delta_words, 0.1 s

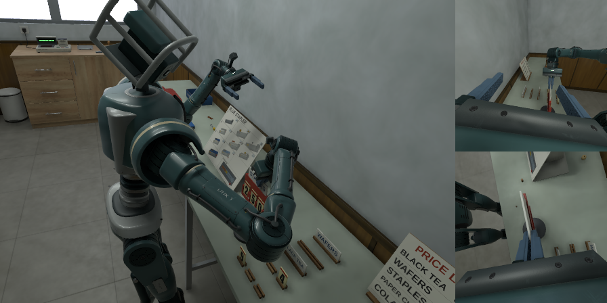R 158 581 812, -18 90 40, 92 0 40, 3. L 109 346 1085, 57 18 -80, -82 25 -52, 110. Base. Camera 1658, 4 50 87, 100 -7 0

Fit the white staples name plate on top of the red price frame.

R right 0 tipaway 0 open 33 L right 0 B500500500
